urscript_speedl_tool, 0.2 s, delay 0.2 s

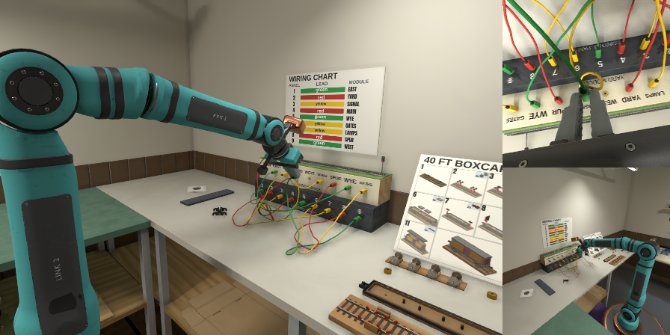R 147 235 969, 47 71 53, -75 1 66, 11. Camera 417, 0 21 98, 100 0 0

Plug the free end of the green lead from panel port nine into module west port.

speedl(in_tool([-0.080, 0.030, 0.185, 0.07, 0.00, 0.07]), a=5)
rq_move(255)
